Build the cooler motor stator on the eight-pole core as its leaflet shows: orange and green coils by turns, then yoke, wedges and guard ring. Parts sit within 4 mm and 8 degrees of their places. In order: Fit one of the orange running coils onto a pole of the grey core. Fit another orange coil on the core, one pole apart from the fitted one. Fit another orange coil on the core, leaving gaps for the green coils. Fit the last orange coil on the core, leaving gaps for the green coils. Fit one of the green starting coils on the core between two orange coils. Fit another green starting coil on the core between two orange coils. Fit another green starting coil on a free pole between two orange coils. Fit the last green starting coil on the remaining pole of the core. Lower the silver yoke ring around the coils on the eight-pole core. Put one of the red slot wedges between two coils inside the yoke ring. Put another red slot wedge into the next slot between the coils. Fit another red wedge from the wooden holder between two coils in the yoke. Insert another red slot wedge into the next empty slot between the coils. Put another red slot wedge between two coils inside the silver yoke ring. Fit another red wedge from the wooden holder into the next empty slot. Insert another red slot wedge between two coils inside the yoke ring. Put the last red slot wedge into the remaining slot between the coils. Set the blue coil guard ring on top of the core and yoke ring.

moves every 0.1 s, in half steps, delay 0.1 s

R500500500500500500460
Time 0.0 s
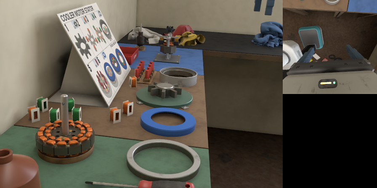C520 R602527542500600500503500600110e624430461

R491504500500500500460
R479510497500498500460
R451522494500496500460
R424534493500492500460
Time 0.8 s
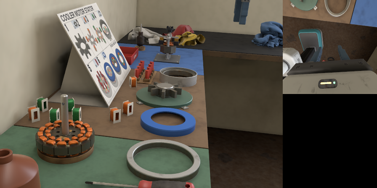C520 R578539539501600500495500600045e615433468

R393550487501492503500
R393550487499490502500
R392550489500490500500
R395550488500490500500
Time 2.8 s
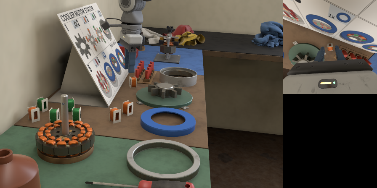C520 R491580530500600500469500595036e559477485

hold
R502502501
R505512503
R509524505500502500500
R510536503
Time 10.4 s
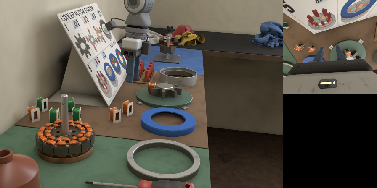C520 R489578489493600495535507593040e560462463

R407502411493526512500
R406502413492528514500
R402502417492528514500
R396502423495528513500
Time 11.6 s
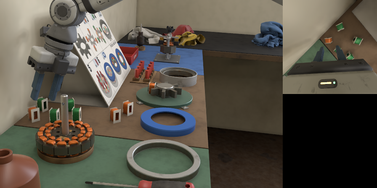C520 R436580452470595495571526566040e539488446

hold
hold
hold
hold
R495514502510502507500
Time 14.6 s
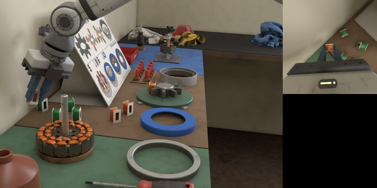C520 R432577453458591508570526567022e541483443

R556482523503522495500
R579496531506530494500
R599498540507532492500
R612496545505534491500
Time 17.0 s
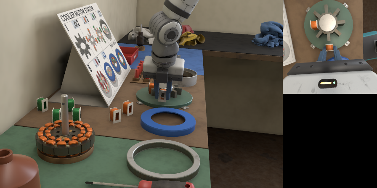C520 R517587486506594534599500483022e564455453

hold
hold
R501502503
R500504504
R502506505500502500500
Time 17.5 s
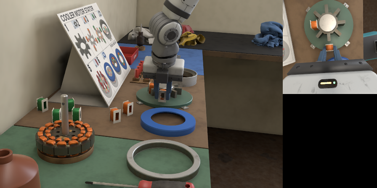C520 R518588486506594534599500484022e563455454

R502508505
R502508508
R501508510
R501506510500502500500
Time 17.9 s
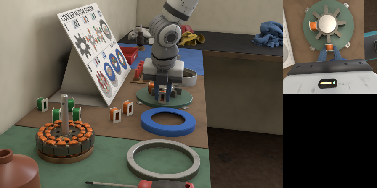C520 R518589488506594534598500483022e563456455

R503506511
R502506513
R504506514
R503506515
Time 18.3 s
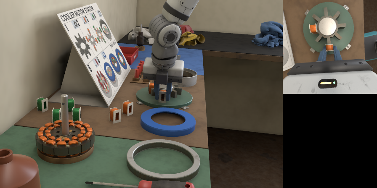C520 R518589489507594534598499482022e563456456

R503506515
R501506514
R502506513
R501506514
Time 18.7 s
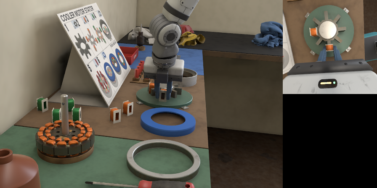C520 R519589492507594534598499482022e563456457

R503506515
R503506515
R502506513
R501506510499500502510
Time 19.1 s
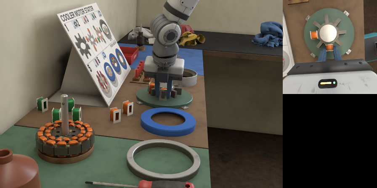C520 R519589494507594534598499482022e563457459

R501506507499500502505
hold
R500504504500500500500
hold
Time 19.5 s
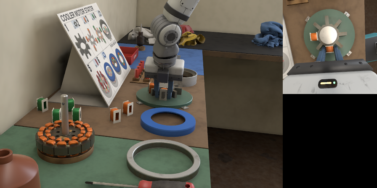C520 R519590495506594534598500482027e563457459

R501498498
hold
hold
hold
hold
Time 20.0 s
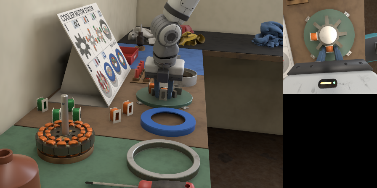C520 R519590495506594534598500482027e563457459

hold
R500488500
R499476497
R500458496
R498450495
R494448490
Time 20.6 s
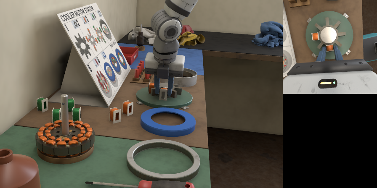C520 R519584494506594534598500482027e567453457

R486454483498498499509
R472472471493486501500
R460490460487472502500
R442502439481458501500
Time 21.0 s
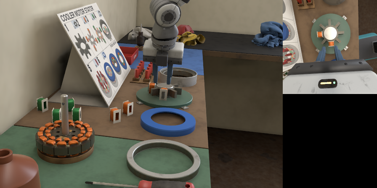C520 R515577490504595531599500488036e570450455

R424504418478450499500
R415506406476446498500
R412506402475444496500
R416506404474444493500
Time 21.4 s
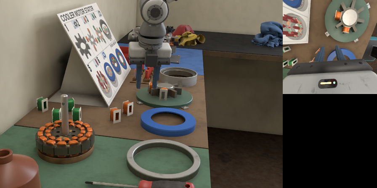C520 R500578474497599517598500522036e564454450

R420506409475448491500
R439504428481460492500
R460502453489472496500
R483500477495486497500
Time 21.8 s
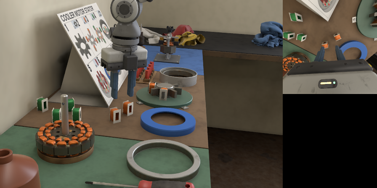C520 R486578458499600502586499551036e557461447

hold
hold
hold
hold
hold
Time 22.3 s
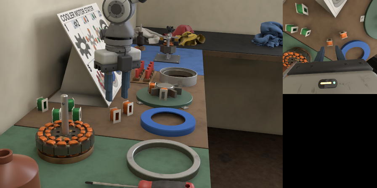C520 R485578456500600500584500555036e556461446

R499514502500496500500
R501530503500492500500
R501544503500492500500
R502546501
R502542501500498500500
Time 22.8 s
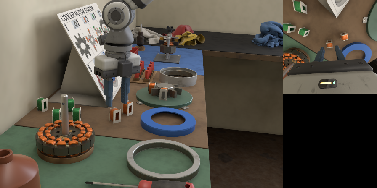C520 R485585456500600500581500558036e553465447

R502536501
R500520500
hold
hold
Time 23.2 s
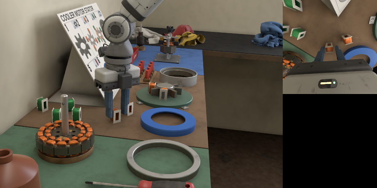C520 R485591457500600500581499559036e551468447

R500500500499500502477
R500500500
R500500500500500500500
R500498500
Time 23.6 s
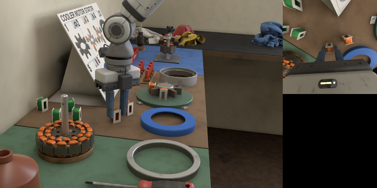C520 R485591457500600500581500559023e551467447

hold
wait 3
R500496500
R500486500
R502462501
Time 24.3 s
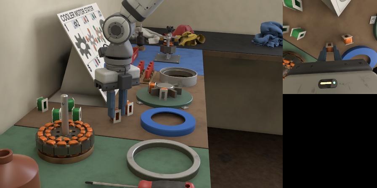C520 R485590456500600500581500559022e551467447

R505440503
R517428514500498500500
R533432527500494500500
R557454547500480500500
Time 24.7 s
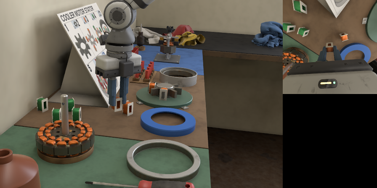C520 R487579458500600500580500559022e558459448

R575476563500466500500
R586492572501460498500
R590494574501462498500
R590496574501464498500
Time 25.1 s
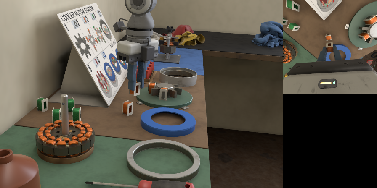C520 R502574470500600500565500576022e568451454

R589496576500464500500
R589498576501464498500
R589498576501464498500
R590498574501464498500
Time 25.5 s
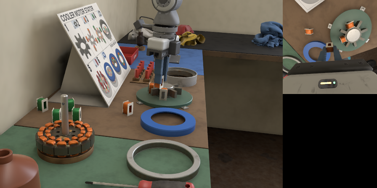C520 R519573485500600500545500590022e578446461

R588496573500464500500
R576498562501468498500
R556502548501472498500
R539520533501482498500
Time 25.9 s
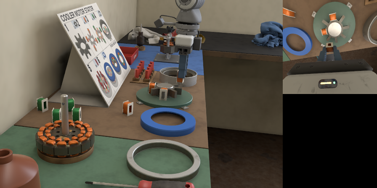C520 R536573499500600499523500597022e585443467

R526536523
R514554512
R504558505
R500548500
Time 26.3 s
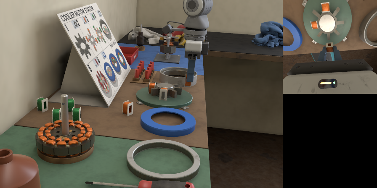C520 R540581503500600500517500599022e582447472

R498530499
hold
R501504498
hold
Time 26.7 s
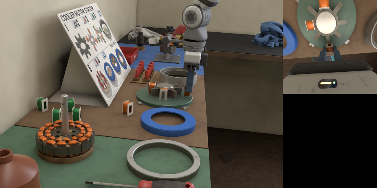C520 R540587503500600500517500599022e580449474

hold
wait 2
R497502501
R496504500
R492508498
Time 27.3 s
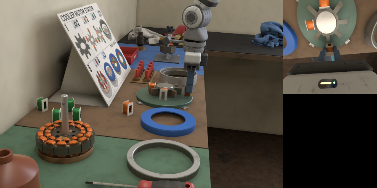C520 R540587503500600500517500598022e579450474

R492506498501500503500
R491504500
R490504501
R487504502
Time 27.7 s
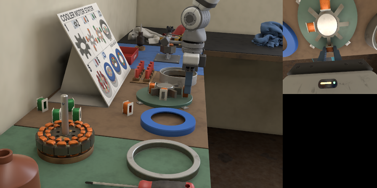C520 R538588502499600500517500599022e578450474

R487504502
R487504502
R487504502
R489504503
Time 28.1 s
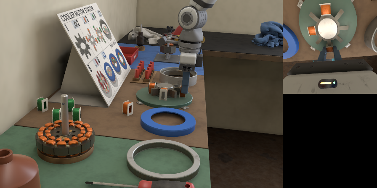C520 R536588503499600500517500598022e577451474

R489504503
R487504502
R487504502500500500500
R487504502
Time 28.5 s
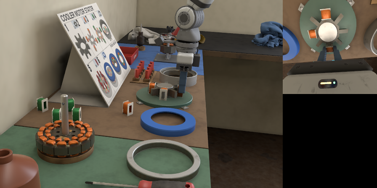C520 R534588503500600500517500598022e576452474

R490504501500500500510
R493504501500500500505
hold
hold
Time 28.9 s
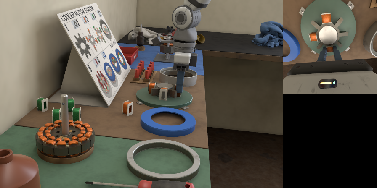C520 R532588504500600500517500598030e575453474

hold
hold
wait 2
R503492499
R503482499
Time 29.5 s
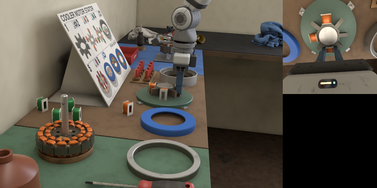C520 R532588504500600500517500598027e576452474

R504470500
R503464499500500500509
R495458493
R480458482500504500500
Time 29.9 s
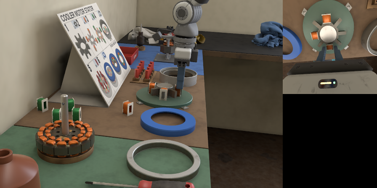C520 R533582503500600500518500598027e579449472

R453472465500514500500
R428490447500526500500
R409502432500534500500
R400504425500536500500
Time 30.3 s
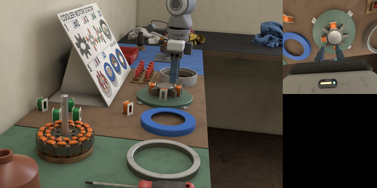C520 R522578496500600500529500596036e575449465

R399504422500536500500
R399504422499536502500
R403504427499534502500
R414504433499530502500
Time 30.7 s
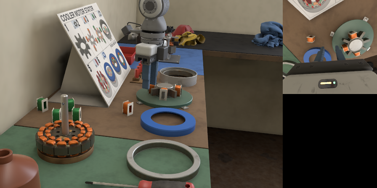C520 R502578480500600500552500585036e564456458

R439510453499522502500
R466512475499512502500
R489508492
R496504498500502500500
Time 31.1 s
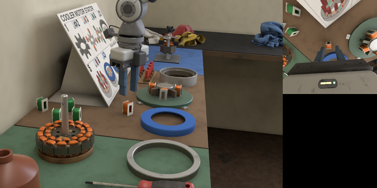C520 R491580472500600500563500578036e559460455

hold
R502500501
hold
hold
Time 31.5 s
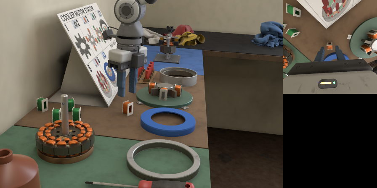C520 R491581472500600500563500577036e558460455

hold
R500510500500502500500
R500524500500504500500
R500536500
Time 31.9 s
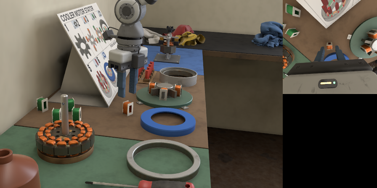C520 R491583472500600500564500577036e557461455

R500538500
R501536498
R500528500
R500516500
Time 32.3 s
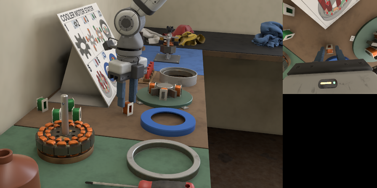C520 R491590472500600500565500576036e554465456

hold
R500500500
R500500500500502500477
hold
hold
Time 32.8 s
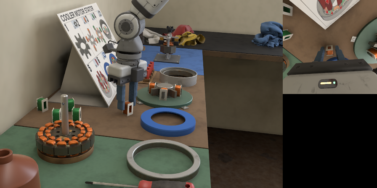C520 R491591472500600500565500576035e554466456

hold
hold
hold
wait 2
R500494500
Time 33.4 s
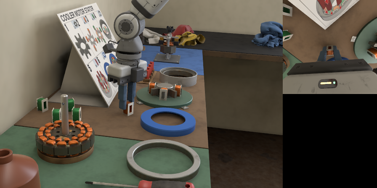C520 R491591472500600500565500576022e554466456

R500486500
R502462501
R504442502
R508430514
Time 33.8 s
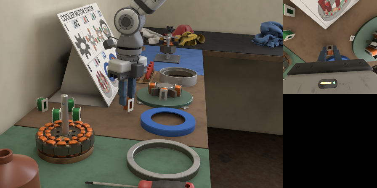C520 R491584472500600500565500576022e557462455

R517436527500502500500
R524454540500518500500
R532474549498536499500
R543490567498548499500
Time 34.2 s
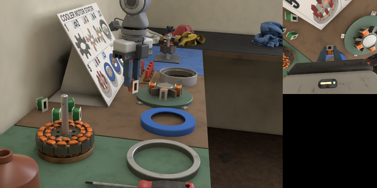C520 R496574479500600500574500568022e563456458

R553494586500552500500
R561496597500554500500
R564496601500556500500
R562496600500556500500
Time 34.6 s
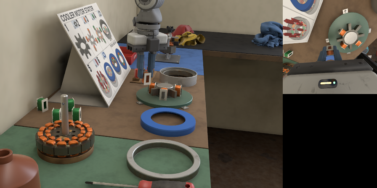C520 R507574497500600499593500536022e570454467

R562496600501554498500
R561498597501552498500
R556498590501550498500
R544500570502544501500
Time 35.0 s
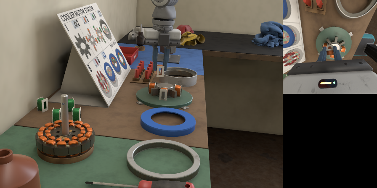C520 R519573516500600499600500500022e575453476

R531502548502536501500
R520518531500520500500
R514536524
R508554514
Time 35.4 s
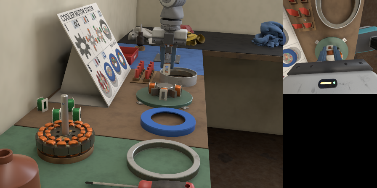C520 R524577524500600499599500483022e577455481

R504560505
R501548498
R500530500
R500512500
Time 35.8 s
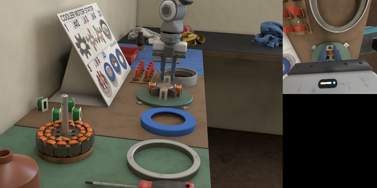C520 R524586525500600500599500484022e573460484

hold
hold
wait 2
R498500499500502500500
R499504497
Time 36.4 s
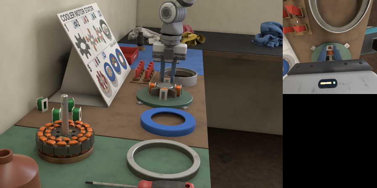C520 R524587525500600500599500483022e573461484

R498506495
R499506493500502500500
R498504492
R499504490
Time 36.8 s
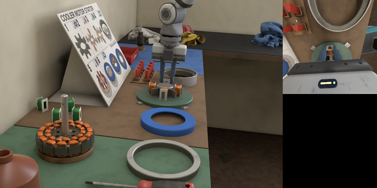C520 R524588524500600500598500482022e572461484

R500504488500500500500
R498504487
R498504487
R498504487
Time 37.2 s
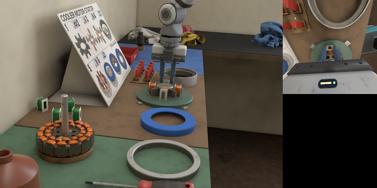C520 R523588522500600500598500482022e572460483

R498504487
R498504487
R498504487
R498504487
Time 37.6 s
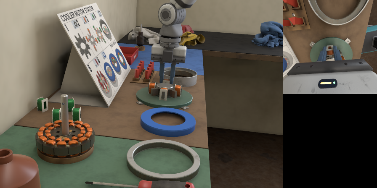C520 R523588519500600500598500482022e572460482

R498504487
R498504487
R499504490500500500510
R498504495500500500505
